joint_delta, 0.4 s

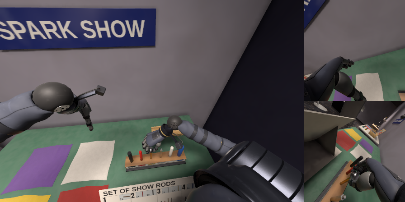R joints -3 46 -14 126 71 -72 -40, 349 -178 964, -1 7 -100, 28 96 6, 20, tips 18 36 125, 23 73 127, 3 71 127, -13 79 122, -28 81 109. L joints 89 28 -76 113 57 -97 79, 517 48 1204, 0 0 -100, -100 0 0, 96, tips 15 12 123, 21 -106 124, 4 -106 125, -13 -107 122, -28 -104 102. Torso joints 830. Base. Head -30 40. Camera 123 -43 1551, 66 -39 -64, -50 -86 0

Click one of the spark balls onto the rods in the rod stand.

R495498496491495506491480t500516495i500493499m501490497r500500500l500500500 L500500500499500500500500 B500500500
